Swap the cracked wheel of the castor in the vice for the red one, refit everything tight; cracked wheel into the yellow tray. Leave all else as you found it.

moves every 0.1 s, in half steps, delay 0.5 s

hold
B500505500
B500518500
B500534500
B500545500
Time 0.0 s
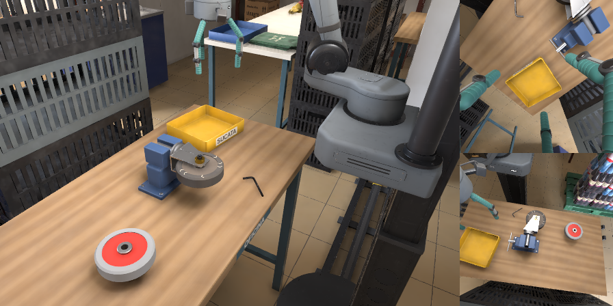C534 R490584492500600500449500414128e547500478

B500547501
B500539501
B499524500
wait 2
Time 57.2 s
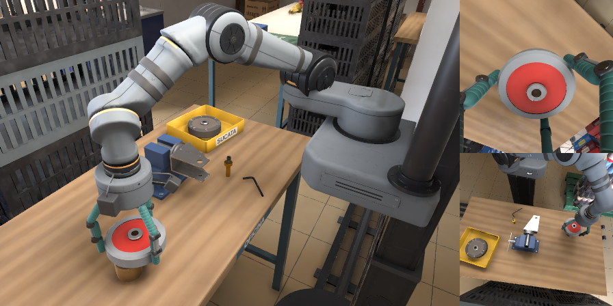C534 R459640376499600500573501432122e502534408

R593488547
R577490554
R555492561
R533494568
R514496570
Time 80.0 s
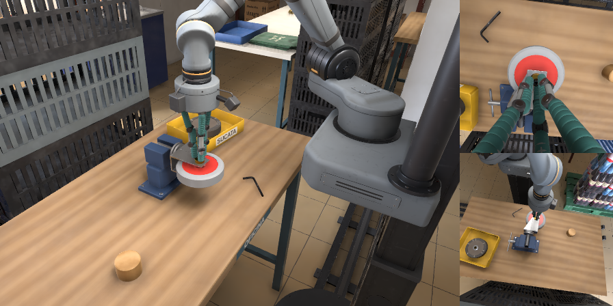C534 R484620429500600500510500400012e529511446

R500498503502618499500
R500498503502620499500
R500498503500620500500
R500498503501618502500
R500498503501618502500e510512500
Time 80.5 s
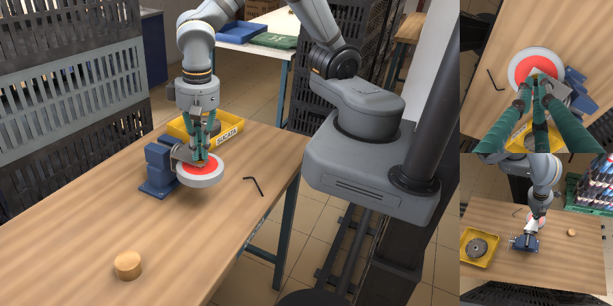C534 R484620429500600500415500447012e529511447

R500498503500620500500
R500498503500610500510
R500498503500568500500
R501498502500526500500
R502500499
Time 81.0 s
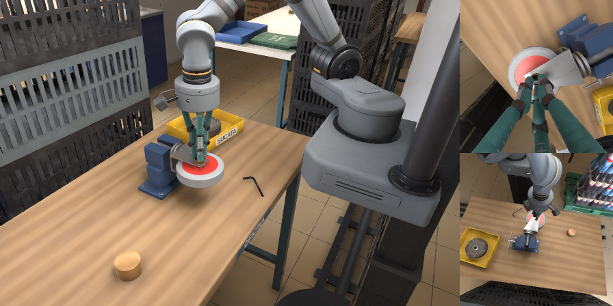C534 R484620429500600500415500552012e530513447

hold
hold
hold
hold
R500500500500452500500
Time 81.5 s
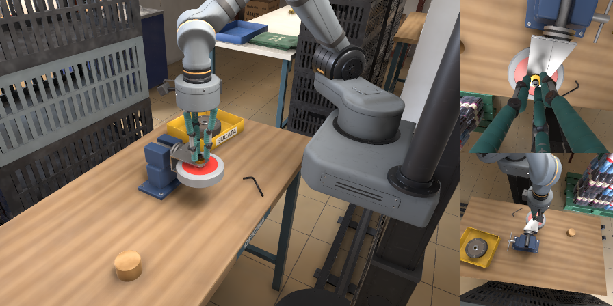C534 R484619430500600500464500593022e531513447

R500500500500402500500
R500500500500384500500
R500500500500382500500
R500500500500382500500
R500500500500382500500
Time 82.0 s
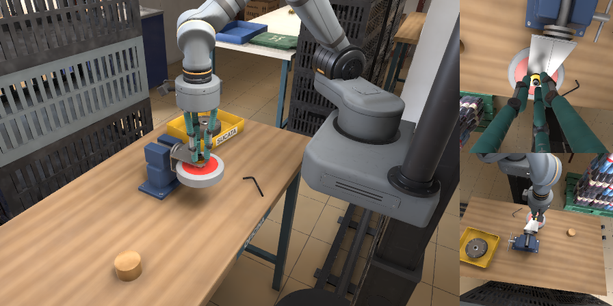C534 R484619429500600500451500587022e530513447

R500500500500384500500
R500500500500382500500
R500500500500382500500
R500500500500382500500e501502502
R500500500500382500500
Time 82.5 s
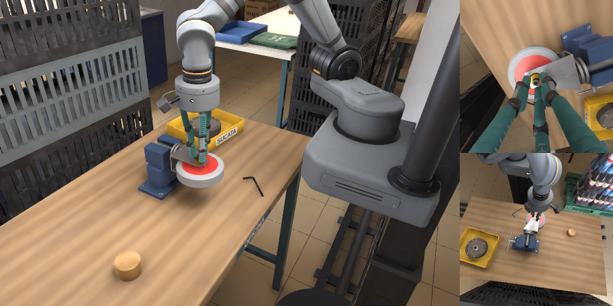C534 R484620429500600500400500495022e529512447

R500500500500382500500
R500500500500384500500
R499500498500384500500
R498500501500382500500
R501500502500382500500
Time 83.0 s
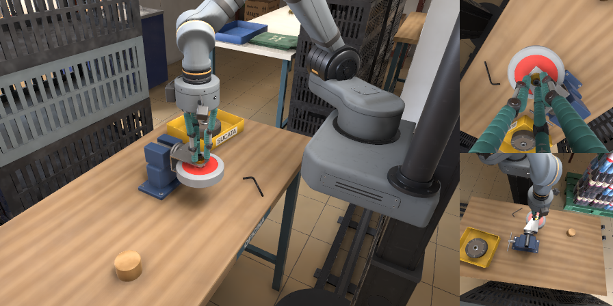C534 R484619429500600500460500408022e529511446

R500500500500382500500
R500500500500382500500
R500500500502382499500
R500500500502384499500
R500500500500382500500
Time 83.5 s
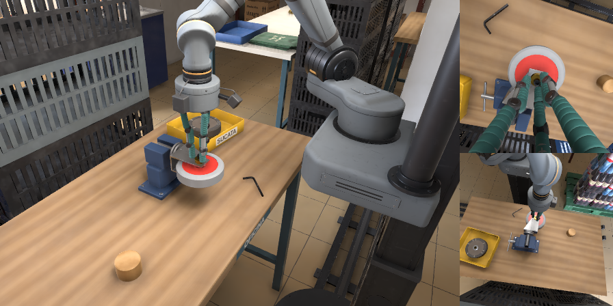C534 R484619429500600500564500423022e529510446

R500500500500382500500
R500500500500382500500
R500500500500384500500
R500500500500384500500e501506502
R500500500500390500485
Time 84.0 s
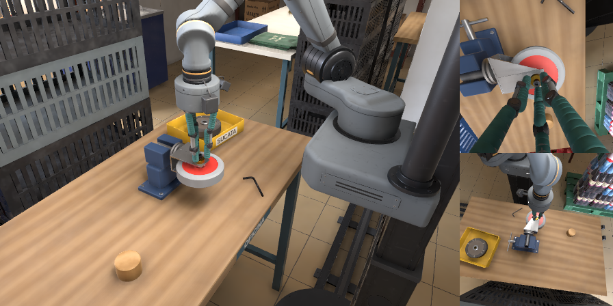C534 R484620429500600500597500523022e528509446

R501500502500430500500
hold
R500500500500498500500
hold
hold
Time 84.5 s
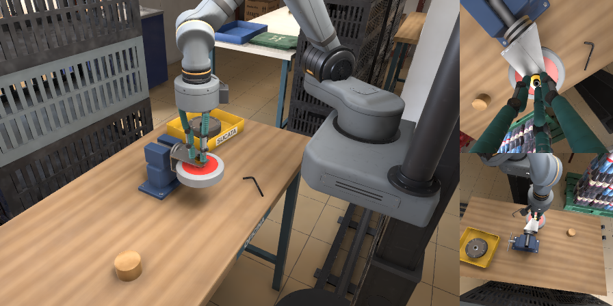C534 R484619429500600500525500597020e528510446

hold
hold
hold
hold
R500500503500548500500
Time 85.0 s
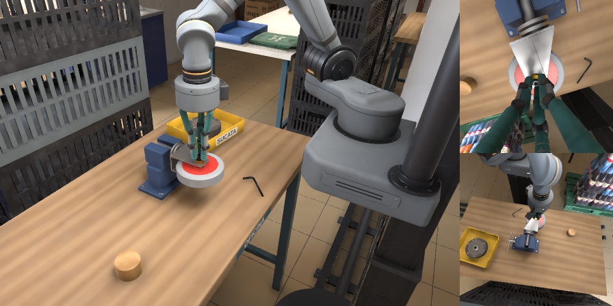C534 R484620429500600500515500599013e528509446

R500500503500598500500
R500500503500618500500
R500500503500620500500
R500500503502618499500
R500500503502620499500
R500500503500620500500
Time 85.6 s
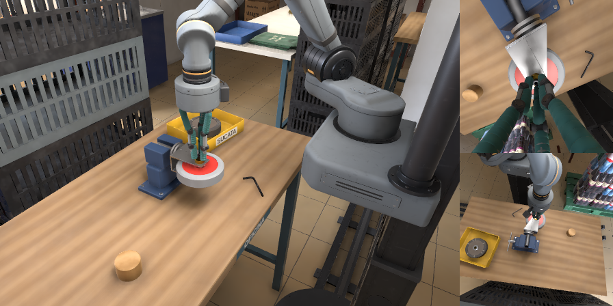C534 R484620429500600500548500588012e528509446

R500500503500620500500e506506505
R500500503500618500500
R500500503500618500500
R500500503500620500500
R500500503500620500500
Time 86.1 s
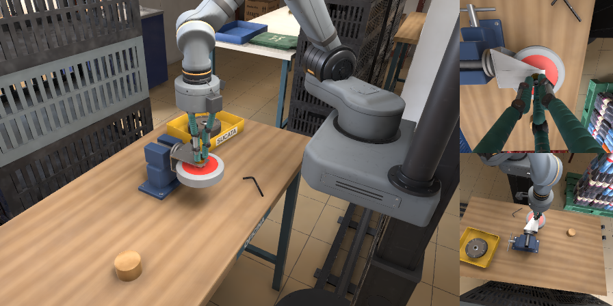C534 R484620429500600500600500496012e528509446

R500500503500618500500
R500500503500618500500
R500500503500620500500
R500500503500618500500
R500500503500618500500
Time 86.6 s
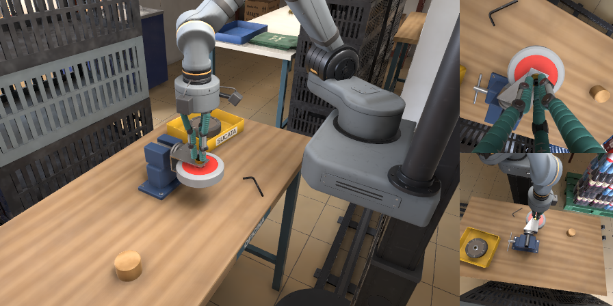C534 R484620429500600500541500409012e528511446

R500500503500620500500
R500500503502620499500
R500500503502620499500
R500500503500618500500
R500500503500618500500
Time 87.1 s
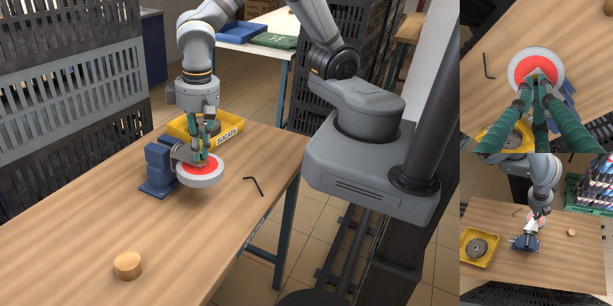C534 R484620429500600500437500423012e529511446

R500500503500618500500
R500500503502620499500
R500500503502620499500
R500500503500610500510
R500500503500570500509
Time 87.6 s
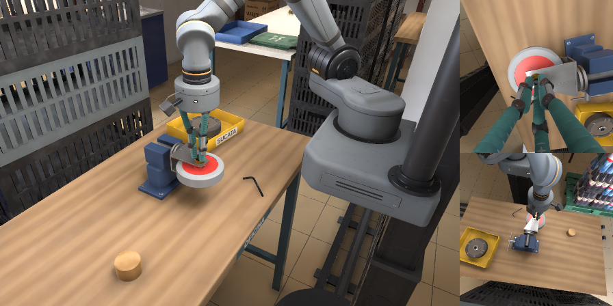C534 R484620429500600500402500522012e529511446

R501500502502526499500
hold
hold
R499500498
Re512516506
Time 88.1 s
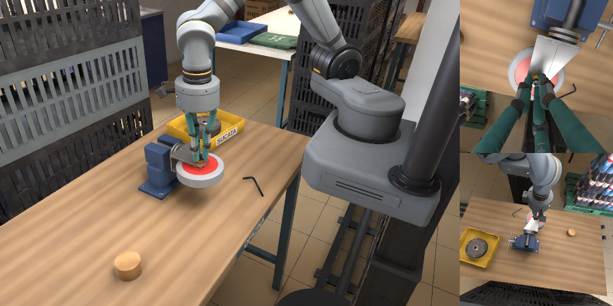C534 R484620430500600499462501593020e529512447

Re514516505
Re514514505
Re512512503
Re512512503
Re512512503
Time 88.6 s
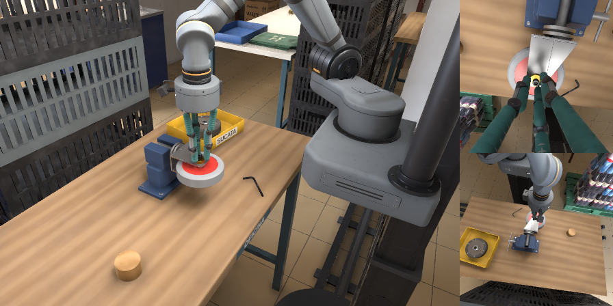C534 R484620429500600500464500593021e529512446

Re512512503
Re512512503
Re512512503
Re512512503
Re511512504
Re511512504
Re512512503
R500500500500474500500
R500500500500426500500
R500500500500394500500
R500500500500384500500
R500500500498382501500
R500500500500382500500
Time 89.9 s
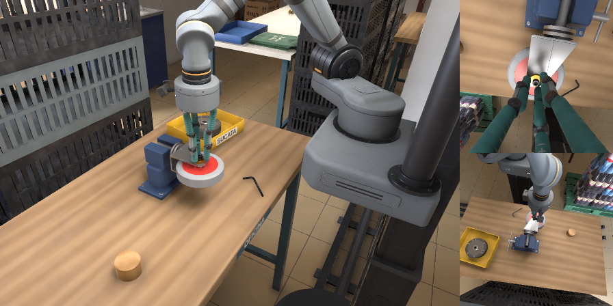C534 R484620429500600500462500592021e529512447

R500500500500380500500
R499500498500382500500
R500500500500382500500
R500500500500382500500
R500500500500382500500
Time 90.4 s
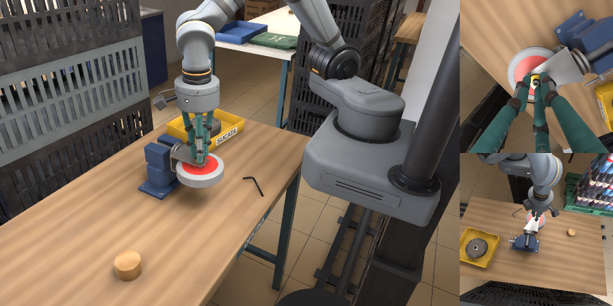C534 R484620429500600500402500518021e529511446

R501500502500382500500
R500500500500382500500
R500500500500382500500e501504502
R500500500502382499500
R500500500500382500500
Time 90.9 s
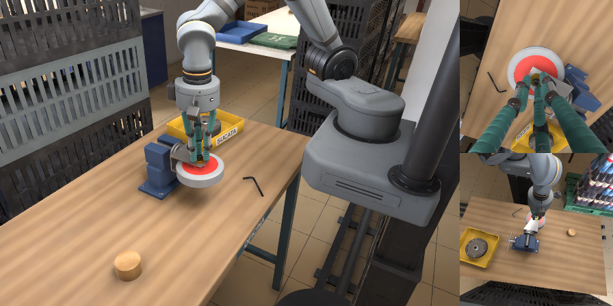C534 R484620429500600500441500420021e528510446

R500500500500382500500
R500500500500382500500
R500500500500382500500
R500500500500382500500
R500500500502384499500
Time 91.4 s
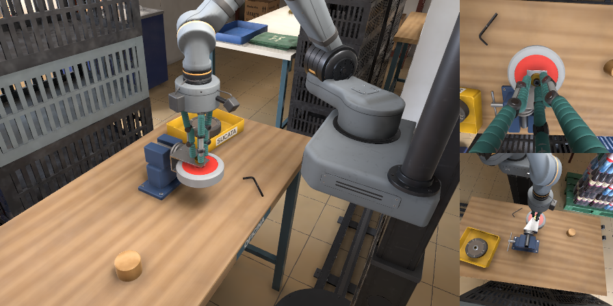C534 R484620429500600500546500411021e528510446

R500500500502382499500
R500500500500382500500
R500500500500382500500
R500500500500382500500
R500500500500382500500
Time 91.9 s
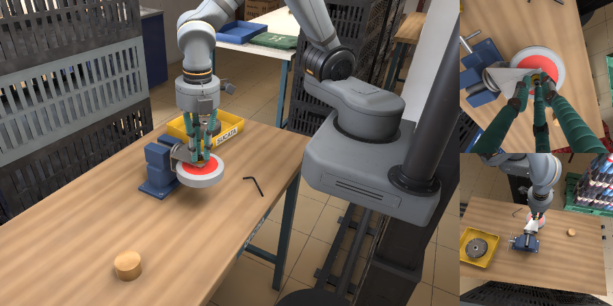C534 R484620429500600499600500502021e527509446

R500500500500408500485
R500498500500456500500
hold
R500500500500500500500
hold
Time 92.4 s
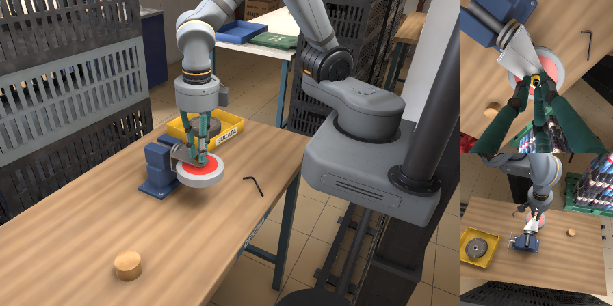C534 R484620429500600500543500590021e527508445

hold
hold
hold
hold
hold
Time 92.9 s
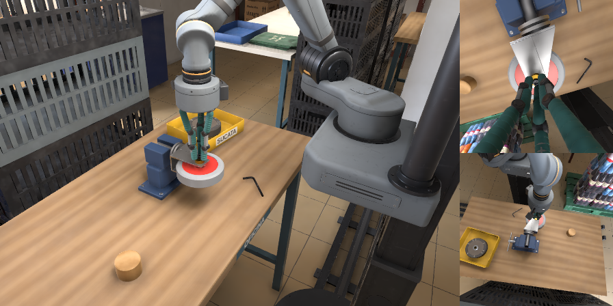C534 R484620429500600500513500599012e527508445

R500500503500548500500e504508505
R500500503500598500500
R500500503501616502500
R498500501500620500500
R498500501500620500500
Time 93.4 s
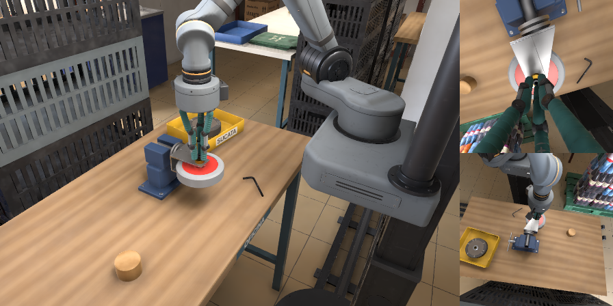C534 R484620429500600500514500599012e527508445

R500500503500618500500
R500500503500618500500
R500500503500618500500
R498500501500618500500
R498500501500618500500
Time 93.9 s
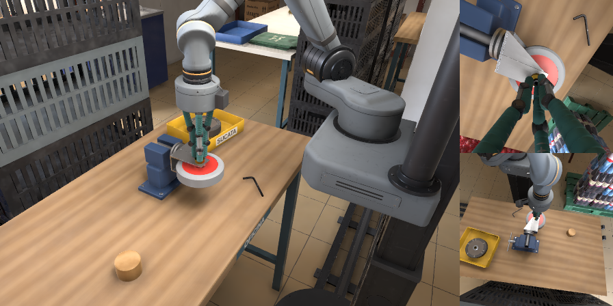C534 R484620429500600500592500540012e528509446

R500500503500618500500
R500500503500618500500e505504503
R500500503500618500500
R500500503500618500500
R500500503500618500500
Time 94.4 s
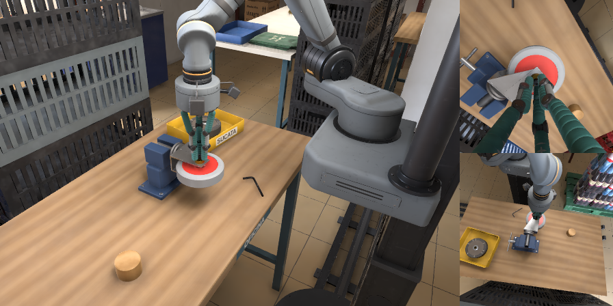C534 R484620429500600500576500435012e528509446

R500500503500616500500
R500500503500618500500
R500500503500618500500e502508503
R500500503500618500500
R500500503500618500500
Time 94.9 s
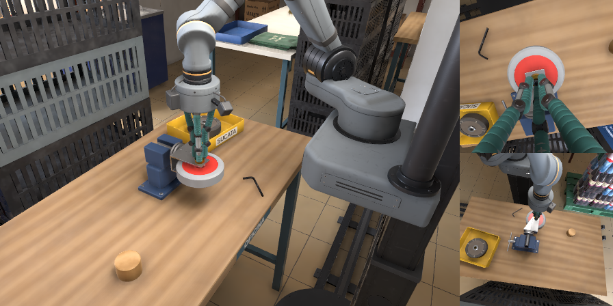C534 R484620429500600500476500403012e528510446

R500500503500618500500
R500500503500618500500
R501500502500618500500
R501500502502618499500
R501500502502618499500
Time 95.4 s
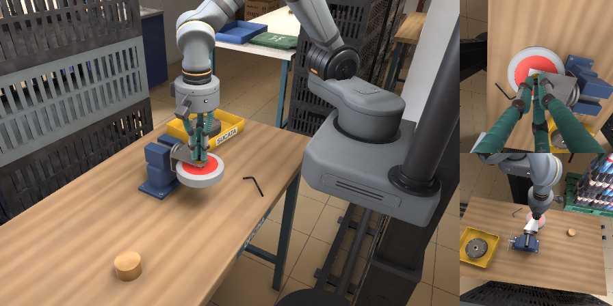C534 R484620429500600500402500478012e528511446

R501500502500610500510
R501500502500568500509
R500500503502524499500
Re501506502
R499500498
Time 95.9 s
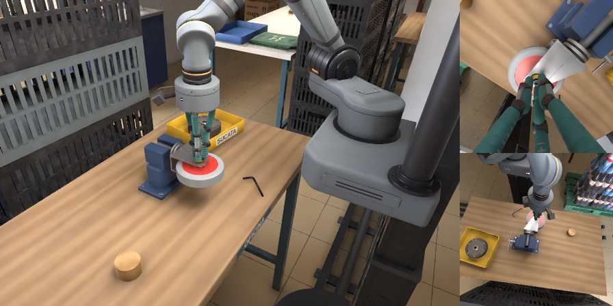C534 R484620429500600500437500578012e529511446

hold
hold
hold
R499502498500452500500
R502500499500406500500
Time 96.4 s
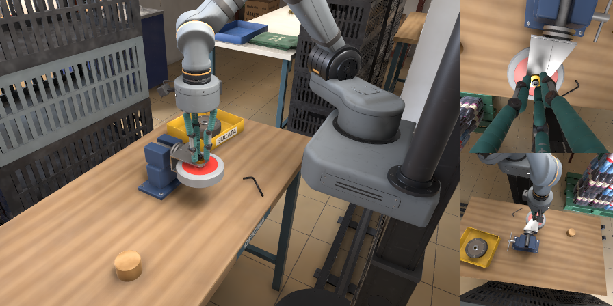C534 R484620430500600500464500593021e529512447

R500500500500388500500
R500500500500388500500
R500500500500388500500
R500500500500386500500
R500500500500388500500
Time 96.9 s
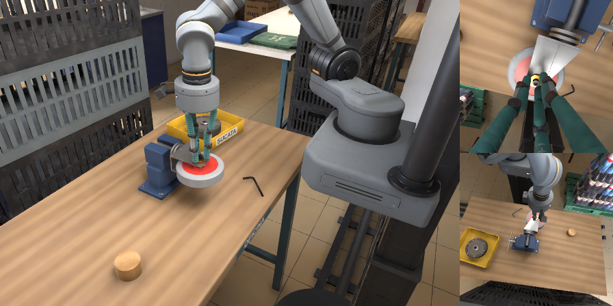C534 R484620429500600500434500575021e529512446

R500500500500388500500
R500500500500388500500
R500500500499388498500
R500500500499388498500
R498500501500386500500
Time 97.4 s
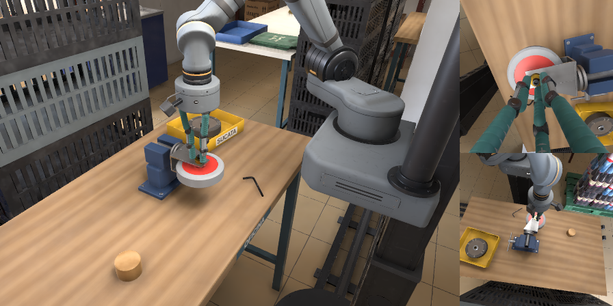C534 R484620429500600500402500479021e528511446

R500500500500386500500
R500500500500386500500
R500500500500388500500
R500500500500388500500
R500500500500388500500
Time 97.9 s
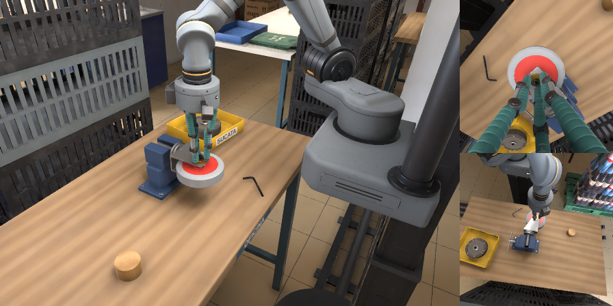C534 R484620429500600500470500405021e528510446

R500500500500386500500
R500500500500386500500
R500500500500388500500
R500500500500388500500
R500500500500396500486
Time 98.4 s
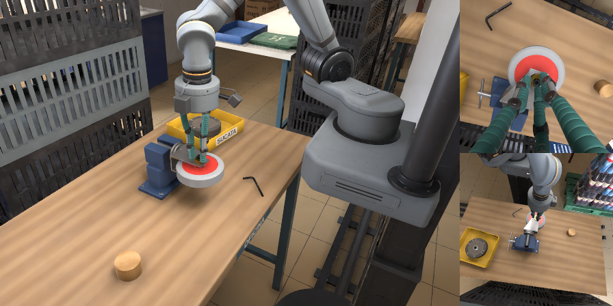C534 R484620429500600500569500428021e527509446

R500500500501434502500
R500500500501476502500
hold
hold
hold
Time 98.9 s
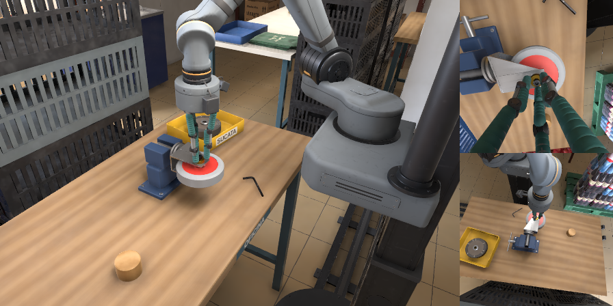C534 R484620429500600499597500523019e527509445

hold
hold
hold
hold
R500500503500548500500e504508505
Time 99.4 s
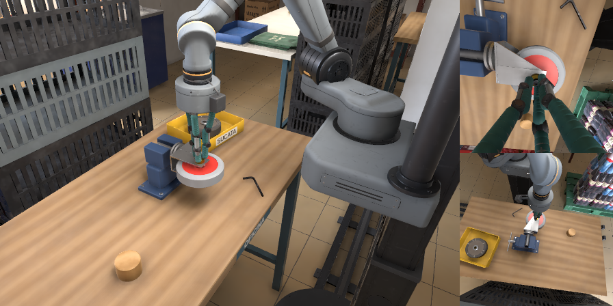C534 R484620429500600500594500533012e527509445

R500500503500594500500
R500500503500612500500
R500500503500612500500
R500500503500614500500
R500498503500614500500
R500498503500612500500
R500498503500614500500
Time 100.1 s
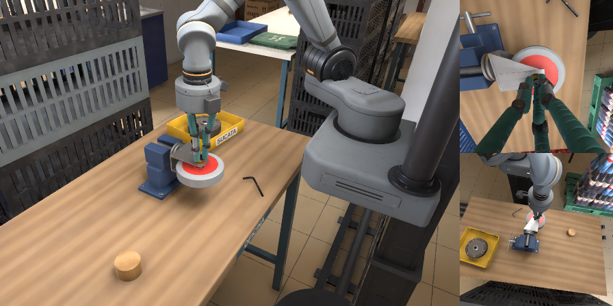C534 R484620429500600500599500489012e528510446

R500498503500614500500
R500498503500614500500
R500498503500612500500
R500498503500614500500e506506505
R500498503500614500500
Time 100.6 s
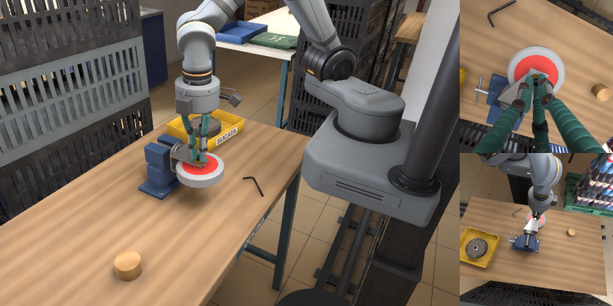C534 R484620429500600500539500408012e528510446

R500498503500612500500
R500498503500614500500
R501498502501614502500
R501498502501614502500
R500498503500616500500
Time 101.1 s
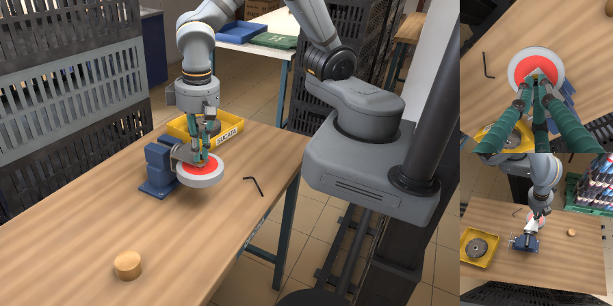C534 R484620429500600500439500421012e528511446

R500498503499616498500
R500498503502614499500
R501498502502614499500
R501498502500608500500e505506503
R500498500500570500500
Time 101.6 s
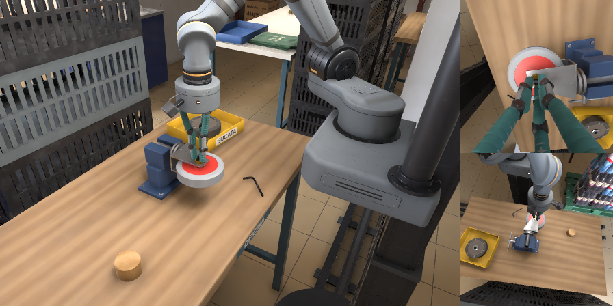C534 R484620429500600500401500515012e529511446

hold
hold
hold
R500500503500500500512
hold
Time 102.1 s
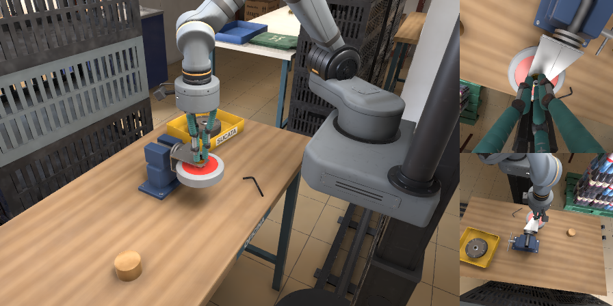C534 R484620429500600499458501591012e529512447

R500500500
hold
hold
hold
hold
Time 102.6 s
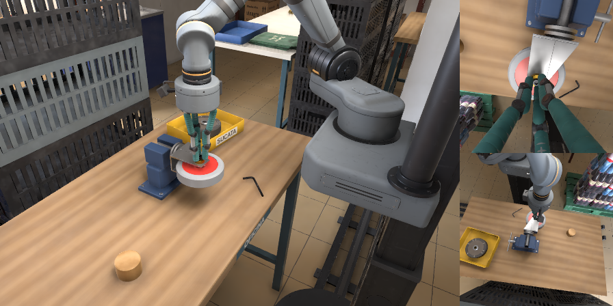C534 R484620429500600500463500593016e529512447

R500486500500470500510
R501474502500438500516
R510474503500416500500
R521482507500404500500
R533490510500396500500
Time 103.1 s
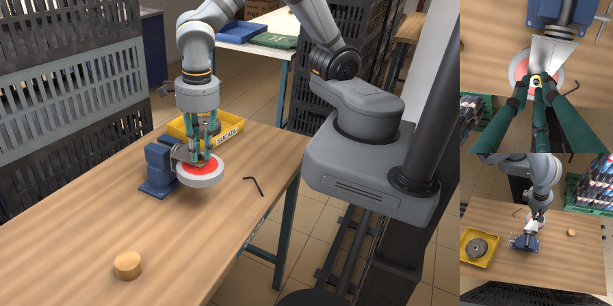C534 R484620429500600500463500593024e529512447

R541498514500394500500
R544502514500394500500
R544502514500392500500
R544502514502392499500
R545502513502392499509
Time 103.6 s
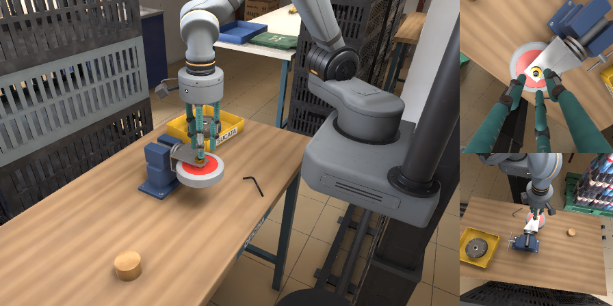C534 R488615430500600500408500539040e534508448

R545502513499392498500
R545502516499392498519
R545502516502392499500
R544502514502394499516
R544502511500392497500
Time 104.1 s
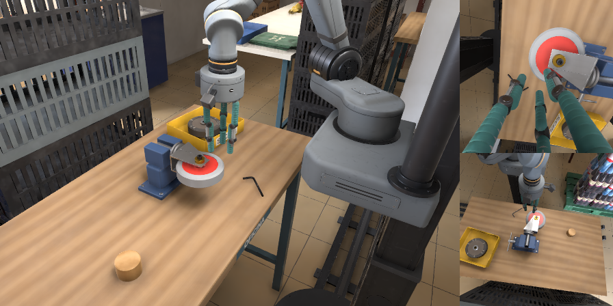C534 R500615434499600500418500442040e543504451

R545506513500392497515
R541518514500394500500
R535532513500394500510e509506498
R530552509500392497500e491518489
R529570508500392497506e475528481
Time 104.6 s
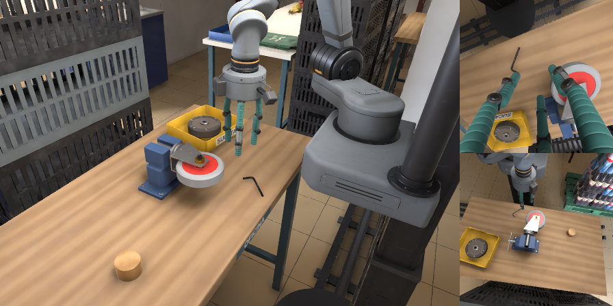C534 R513616438499600500506500400069e552501455

R523584507500392500500e464540477
R519588505500396500504e453546473
R518578506500410500500e452548477
R514562505500428500500e466540483
R507534502498460501500e485524494
